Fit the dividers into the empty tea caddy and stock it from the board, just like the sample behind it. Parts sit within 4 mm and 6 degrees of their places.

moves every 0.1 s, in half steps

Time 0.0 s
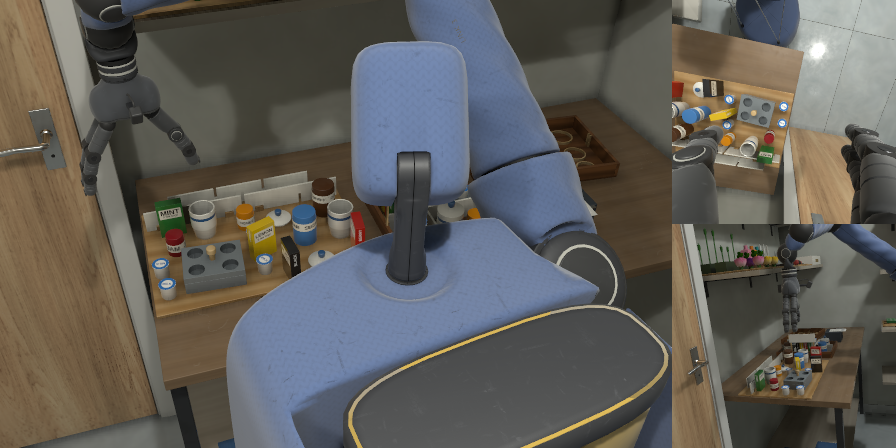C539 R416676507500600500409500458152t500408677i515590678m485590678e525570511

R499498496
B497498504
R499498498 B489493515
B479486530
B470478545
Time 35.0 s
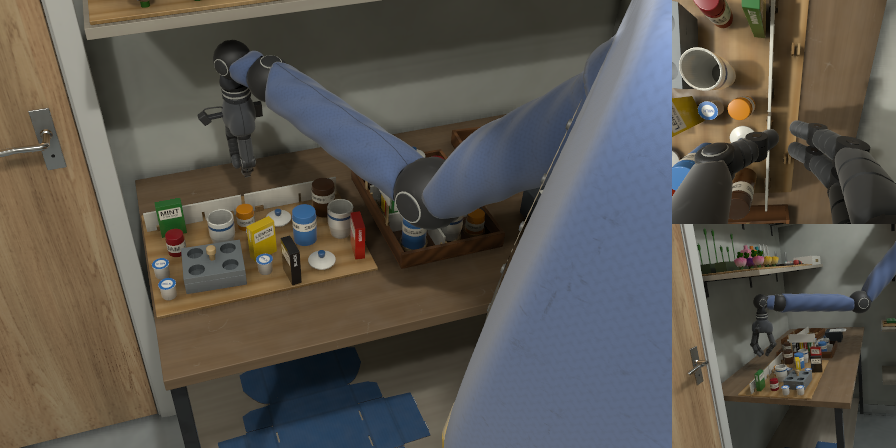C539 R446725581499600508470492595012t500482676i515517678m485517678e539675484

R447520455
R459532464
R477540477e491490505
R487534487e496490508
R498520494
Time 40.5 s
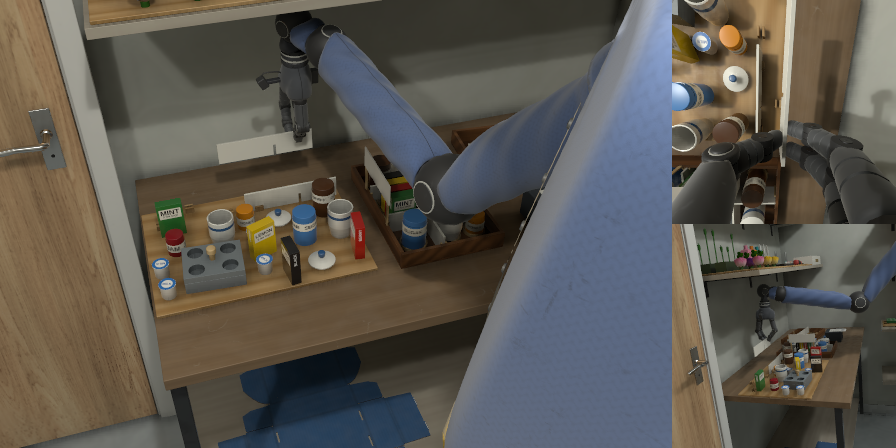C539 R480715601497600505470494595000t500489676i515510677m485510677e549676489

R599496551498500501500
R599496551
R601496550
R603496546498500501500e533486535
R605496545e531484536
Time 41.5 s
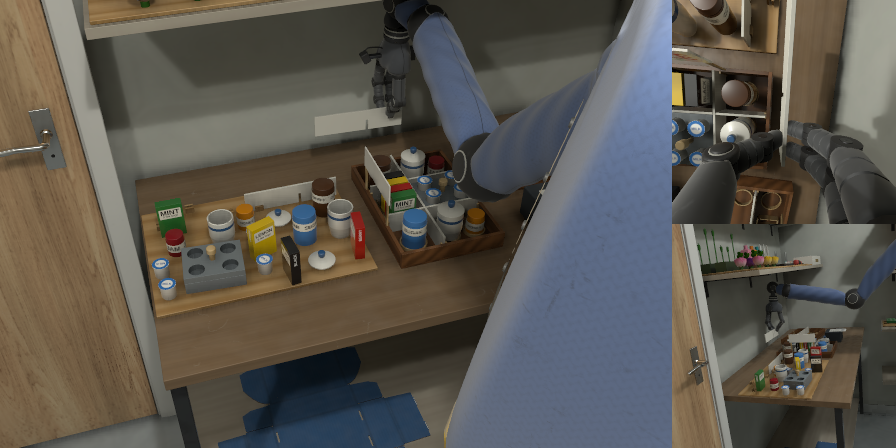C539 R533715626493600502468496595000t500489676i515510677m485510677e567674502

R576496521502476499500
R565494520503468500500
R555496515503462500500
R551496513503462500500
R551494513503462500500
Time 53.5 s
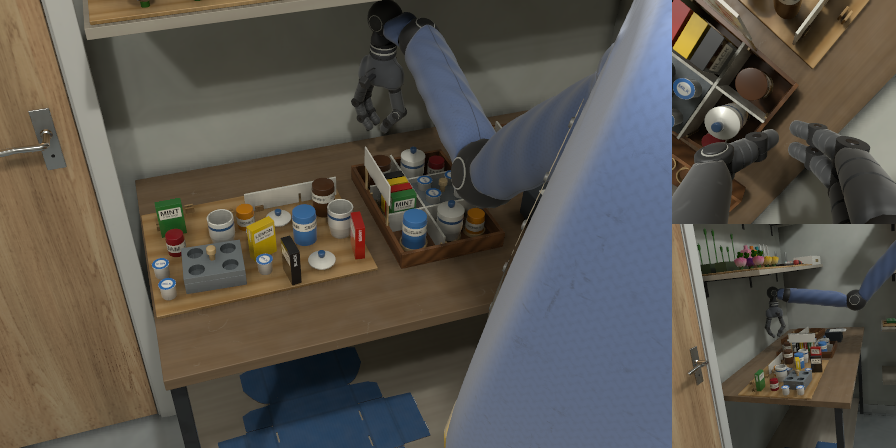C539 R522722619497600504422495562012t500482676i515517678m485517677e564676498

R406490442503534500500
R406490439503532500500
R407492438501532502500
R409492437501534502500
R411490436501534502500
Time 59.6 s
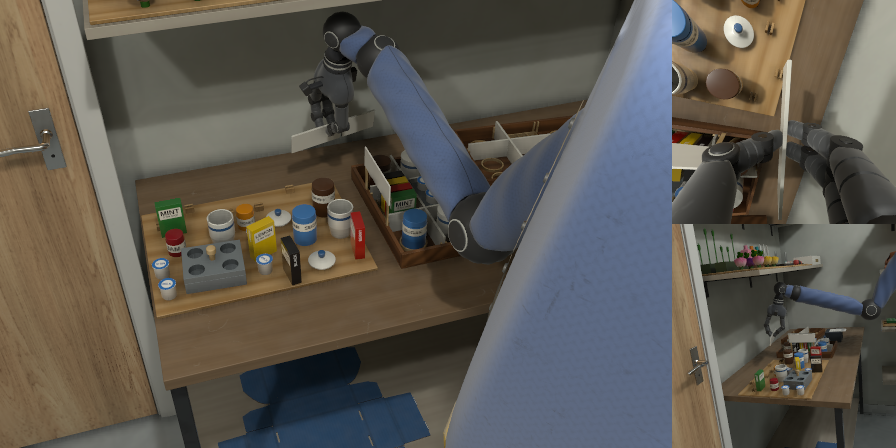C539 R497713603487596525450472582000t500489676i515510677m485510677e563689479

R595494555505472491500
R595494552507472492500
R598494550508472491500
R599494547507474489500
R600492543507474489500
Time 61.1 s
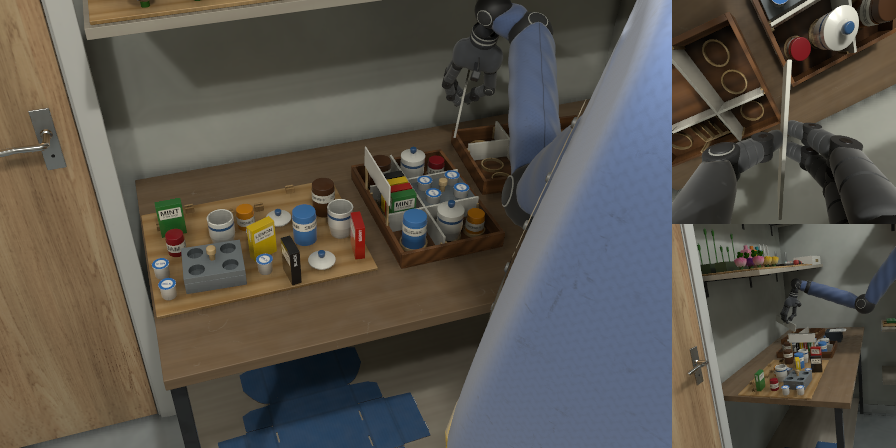C539 R579711632490594533403483519000t500489676i515510677m485510677e588685495

R611492498503474488500
R609492495501474489500
R609496493500474487500
R609500493497474487500e546488519
R609508490494476487500e548486518
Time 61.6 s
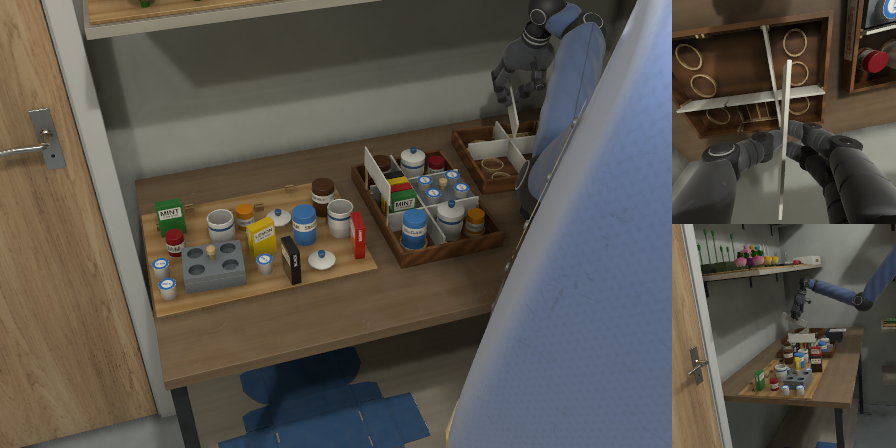C539 R608712632492595532400494495000t500489676i515510677m485510677e594682499

R605516488487478490500e542478530
R605522488479480493500e546468542
R592530491473486498500e557458549
R578536492472492500500
R553542493476496499500
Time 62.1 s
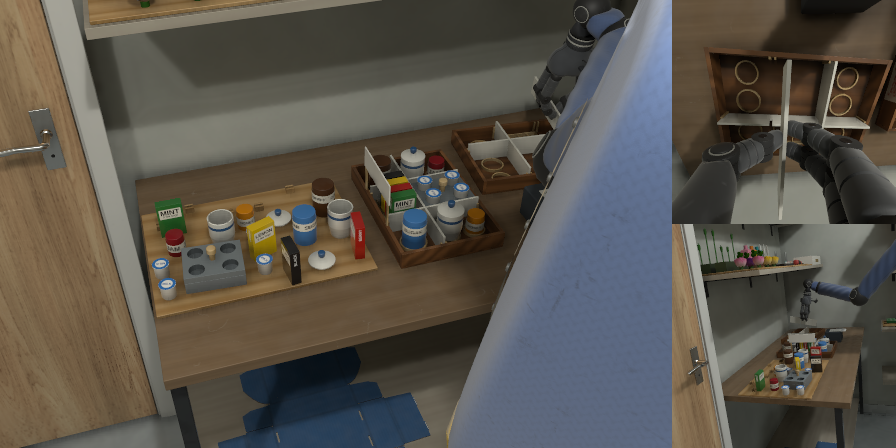C539 R633720630491599513402494480000t500489676i515510677m485510677e603674509

R531544494482498499500
R512536496487500500500
R505524496
R501512494497500500500
hold
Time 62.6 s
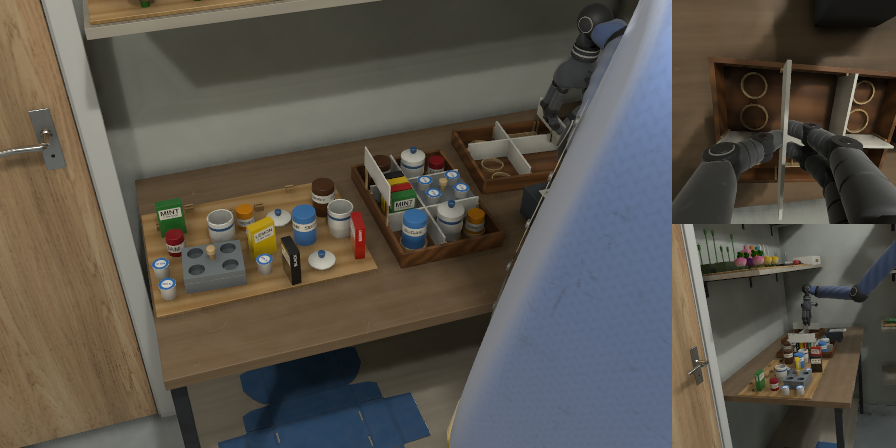C539 R637730629491600502402492480000t500489676i515510677m485510677e612671511

hold
hold
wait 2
R499494498
R498492497
R498492497
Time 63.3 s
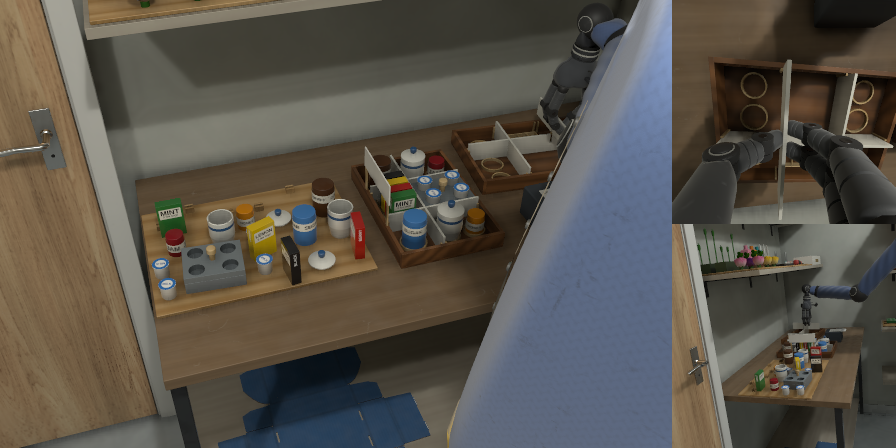C539 R637729629491600502402492480000t500489676i515510677m485510677e612671511

hold
hold
hold
R500496497501500502500
R502498496501502502500
R501500494501502502500
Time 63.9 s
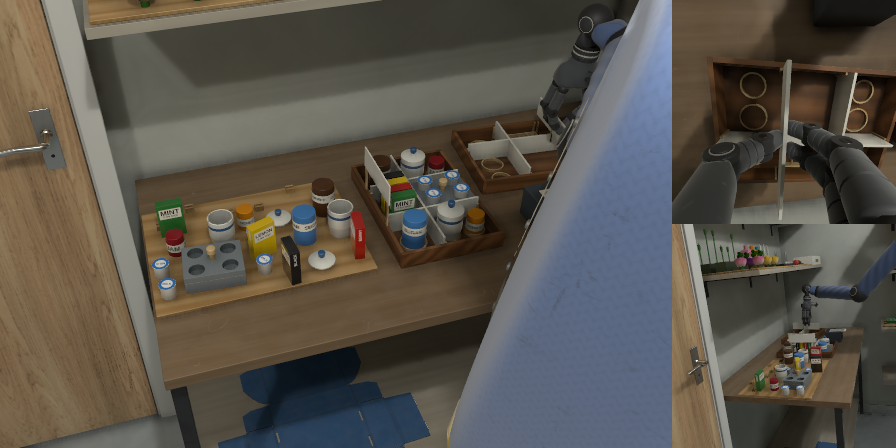C539 R637730629490600502402491481000t500489676i515510677m485510677e612671511

R501504494
R500506497
R500506497
R500506497
R500508497
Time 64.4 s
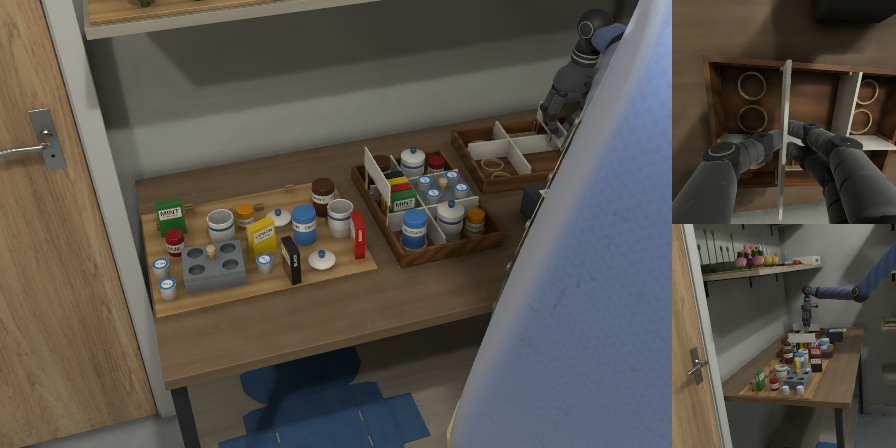C539 R637733629490599502402491481000t500489676i515510677m485510677e614672510

R500506497
R498502497
R493498495
R493498495
R500498497
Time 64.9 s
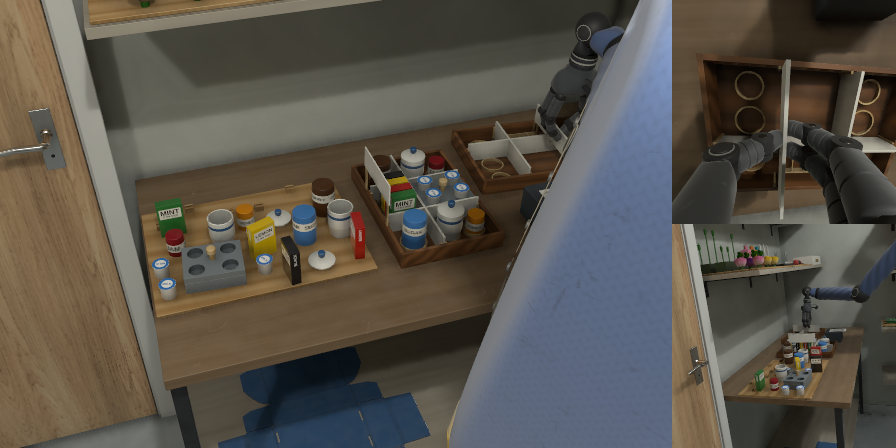C539 R637734629490600502402491481000t500489676i515510677m485511677e614672510

R509496498
R509496498
R502498496
R495500494
R495500494
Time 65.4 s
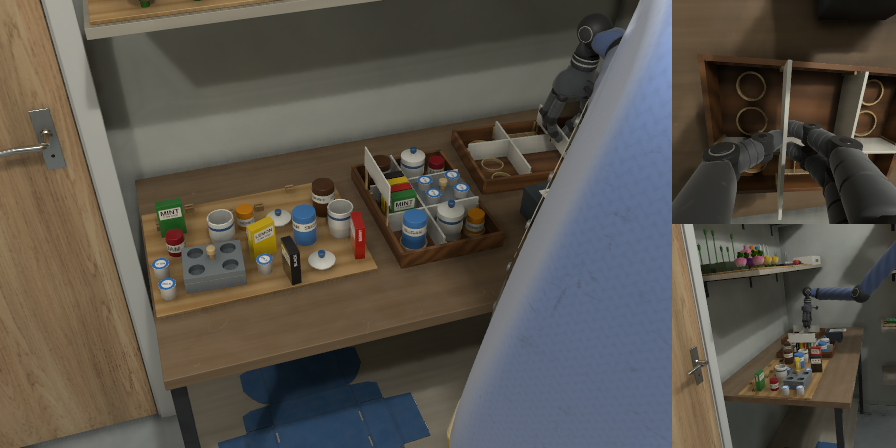C539 R637735629490599502402491481000t500489676i515510678m485510677e615672510

R496500495
R496498495
R496498495
R503498498
R507498499
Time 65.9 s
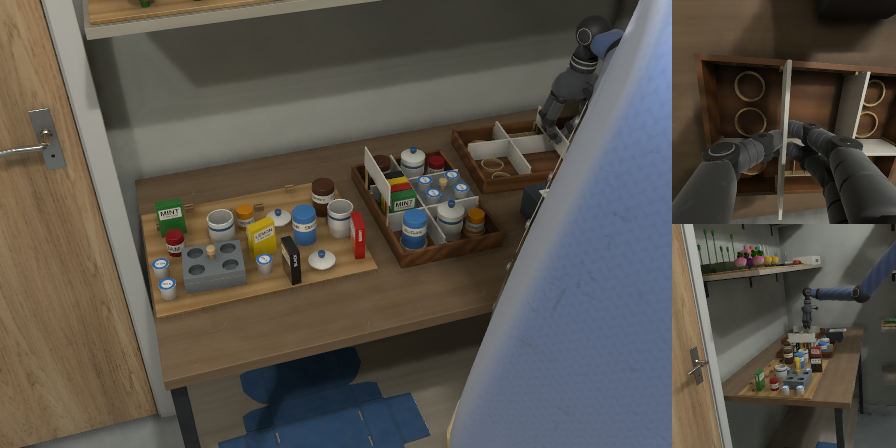C539 R637736629490599502402491481000t500489676i515510677m485510677e616673509

R506498498
R499498496
R496498498
R497496500494500499500
hold
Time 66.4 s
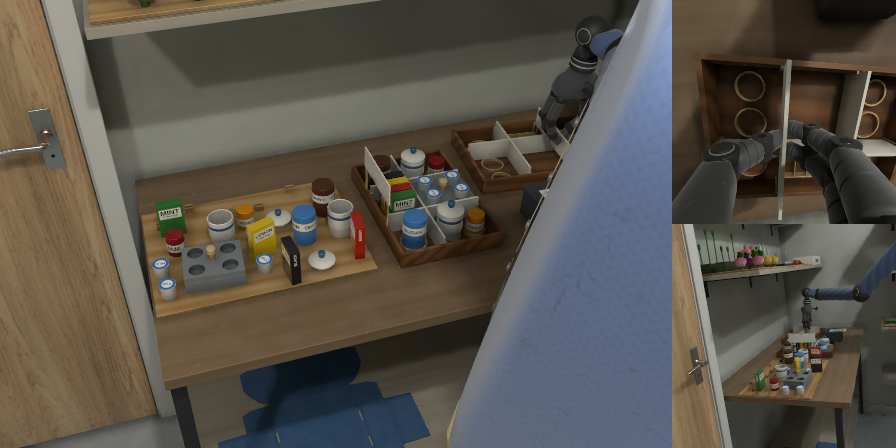C539 R637737629490600501402491481000t500489676i515510677m485510677e617672510

R497496500497500500500
hold
R502494496
R501496494
R499498496
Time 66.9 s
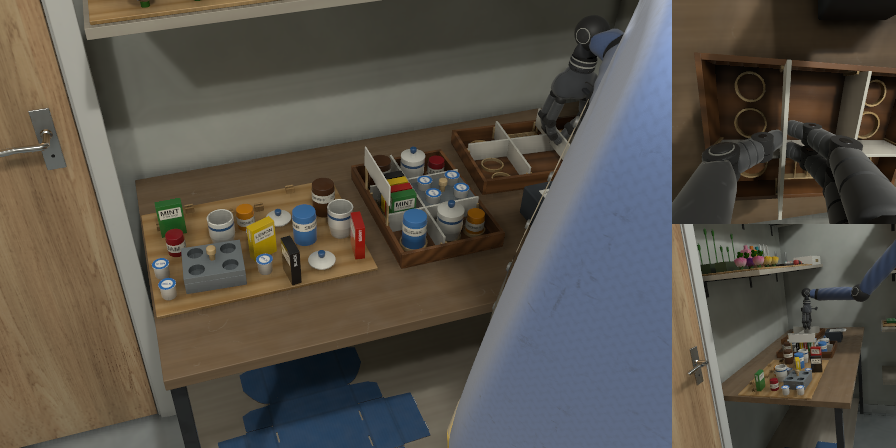C539 R637737629490600499402491481000t500489676i515510677m485510677e617671511

R499502498
R502504499t500522489m500481491
R500504497
R499504496
R499506496
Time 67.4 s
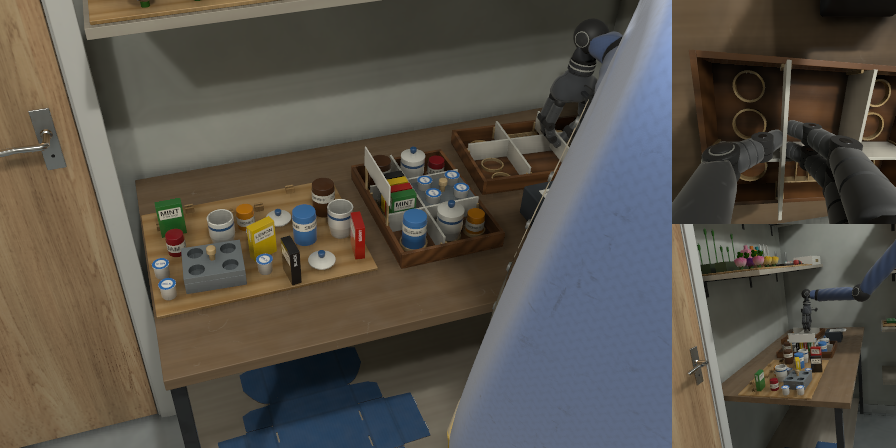C539 R637740629490600499402491481000t500489676i515510677m485510677e619671511

R500506497
R500504497
R498504497
R499506496
R500506497
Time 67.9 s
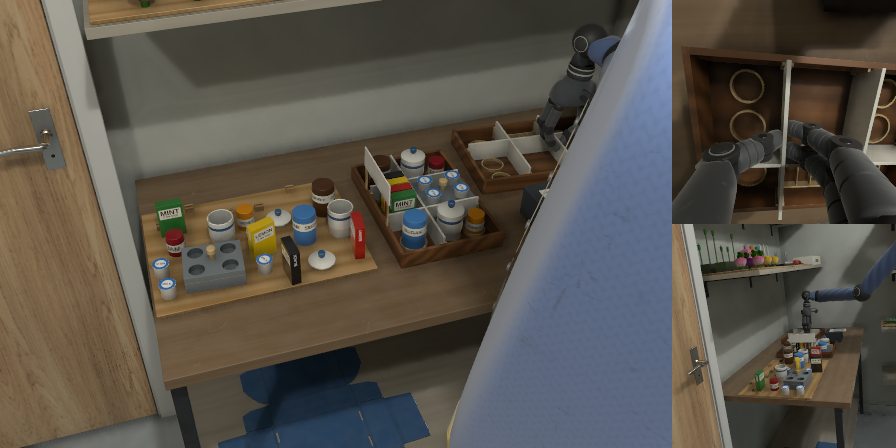C539 R637742629491600499402491481000t500489676i515510677m485510677e621671510

R500504497
hold
R499496496
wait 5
Rt500517492i500485493m500486493
Rt500506498i500495498m500495498
Rt500499500i500501500m500501500
R498496497t500498500i500502500m500502500
Rt500497500i500503500m500503500
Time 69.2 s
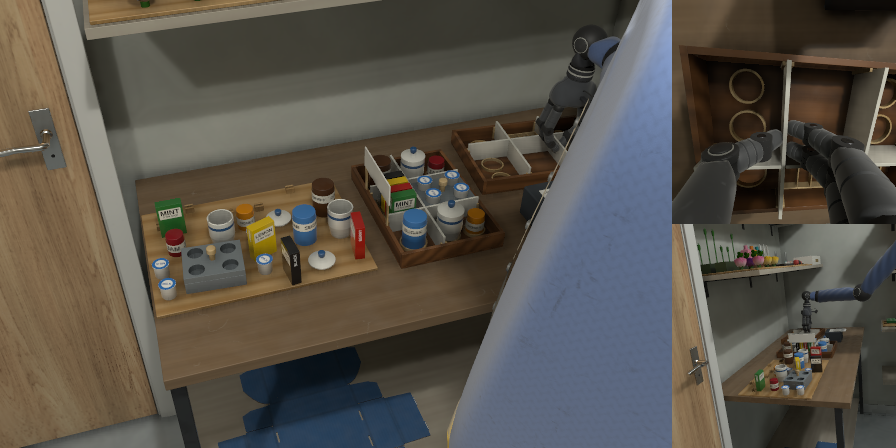C539 R637743629490600499402491481003t500487676i515512678m485512678e621671510

Rt500497500i500503500m500503500
hold
Rt500498500i500502500
Rt500498500i500502500m500501500
Rt500498500m500501500
Rm500501500
Ri500501500
hold
R500492497
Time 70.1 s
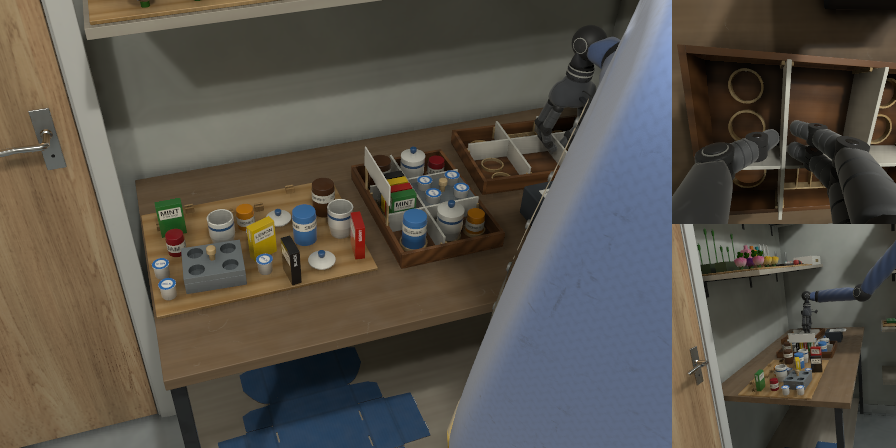C539 R637743629490600499402491481012t500482676i515517678m485516678e621671510

R499476496m500501500
R496458495503500500500
R485440491504500499500
R473432486506500498500t500495500i500504500m500504500
R455434472506500498500
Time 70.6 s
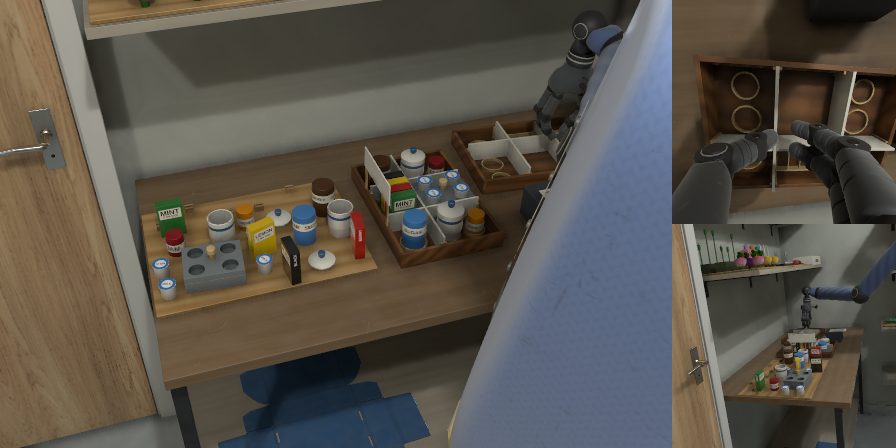C539 R634731628491600504402492481017t500480676i515519678m485519678e611673509

R439444465507500499500
R421458455509500498500i500502500
R409470450510500497500
R402478445509500498500e422542437
R400480444510500500500
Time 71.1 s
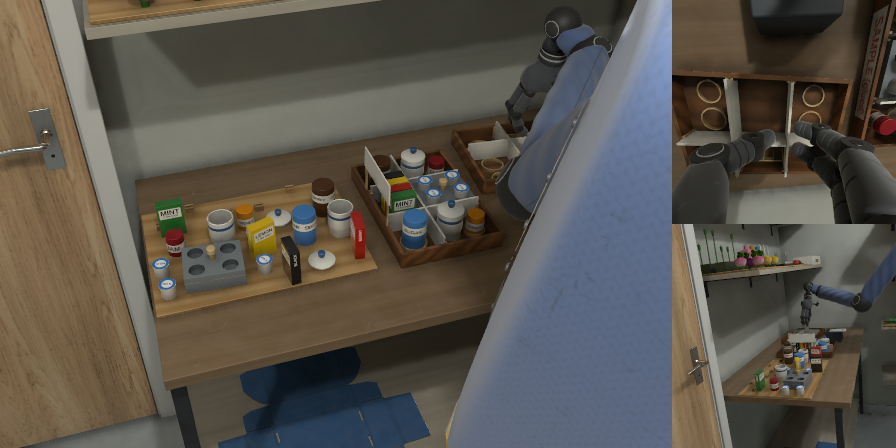C539 R612722616492599513402495481021t500477676i515521678m485521678e584682497

R400480444508500501500
R400480444508500501500
R398480446507500502500
R400482444507500502500
R400480444505500503500
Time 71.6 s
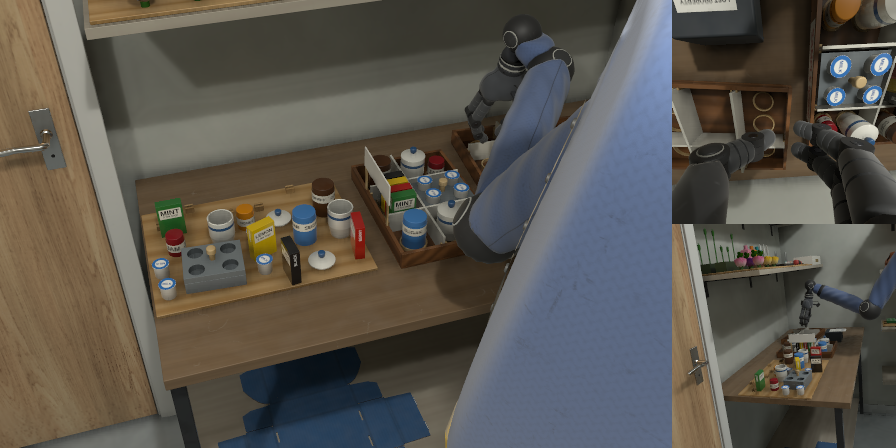C539 R586718602491597521402495481021t500477676i515521678m485521678e564689479

R401480443505500503500e440506448
R401478446504500505500e442504449
R401480446504500505500e449504449
R402480445504500505500
R402478445504500505500
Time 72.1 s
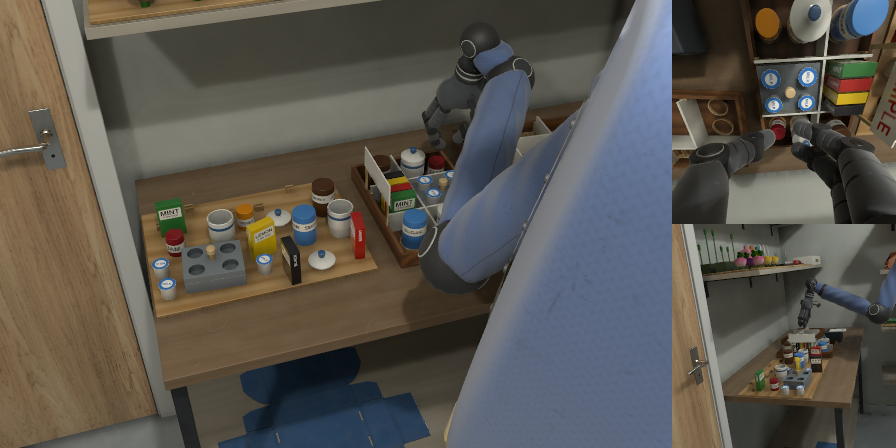C539 R562713590489596525402493481021t500477676i515521678m485521678e549691463

R402480445502500506500
R401480446e460498453
R401478446502498506500
R401478446502498506500e480506449
R402480445501500507500e497514448
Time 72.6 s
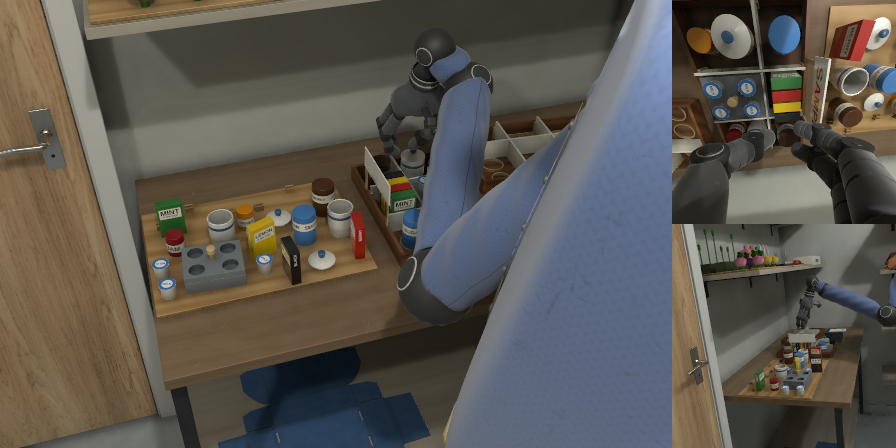C539 R534708574484595527402489481021t500477676i515521678m485521678e540692448

R405480445501500507500e500512454
R404480446501498507500e506514459
R402480445499498506500e504510463
R402480445498500507500e508512468
R401478446498500507500e510510474
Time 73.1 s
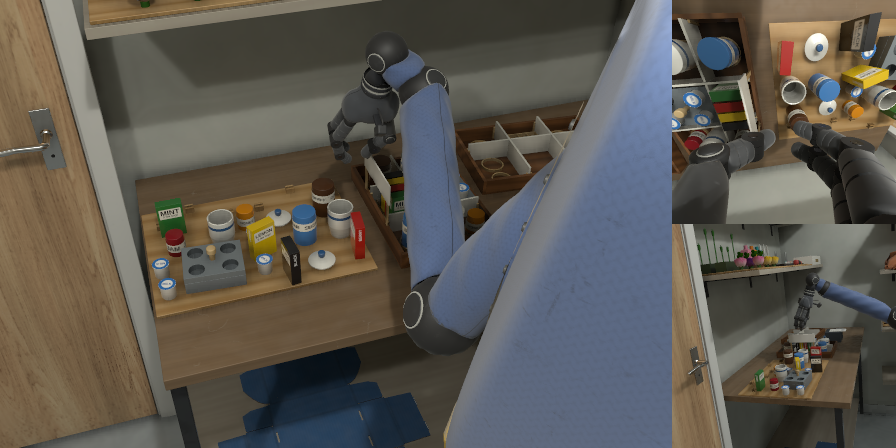C539 R508703561480594527403485481021t500477676i515521678m485521678e541696436

R404480446499498506500e508508478
R404478446501498507500e512508483
R404480446498498507500e506506488
R402480448498498507500
R401478446498500507500e500500500
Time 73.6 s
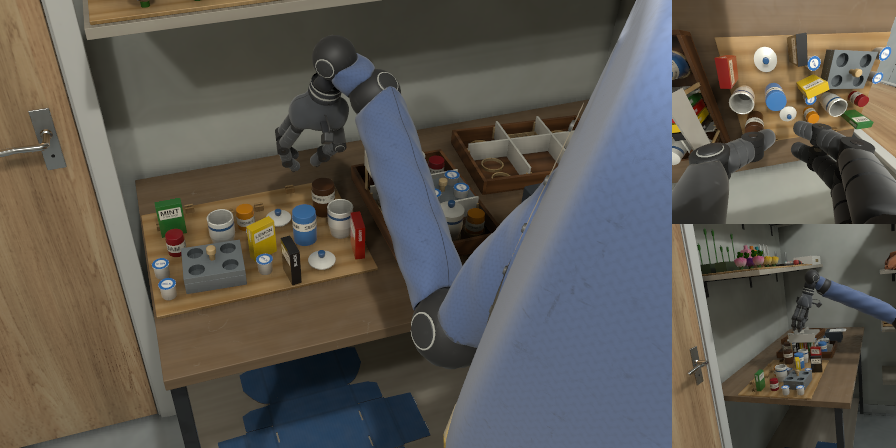C539 R482698547476594525404480480021t500477676i515521678m485521678e543698432

R402480445497500505500e500498503
R404488446495498504500e491494505
R402496448495498504500
R402506448495498504500
R404514446494500502500
